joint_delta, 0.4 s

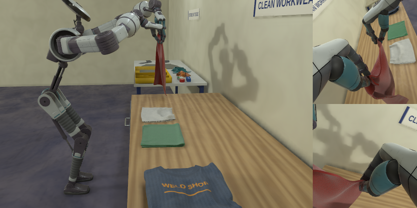R joints 120 52 -71 119 55 -83 79, 737 -146 1286, 31 19 -93, 94 -19 27, 0, tips 21 46 154, 26 64 155, 6 60 154. L joints 139 38 -90 87 118 -68 -15, 748 46 1342, 1 -3 -100, -40 91 -3, 0, tips 20 -49 154, 30 -68 155, 6 -67 156. Torso joints 465. Base. Camera 544 -2194 1417, 7 95 -29, 100 -8 0

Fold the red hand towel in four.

R539488506472564469387501t504530488i503479492m500492496 L470497541483550447383500t505471488i499517493m501511494 B500500500
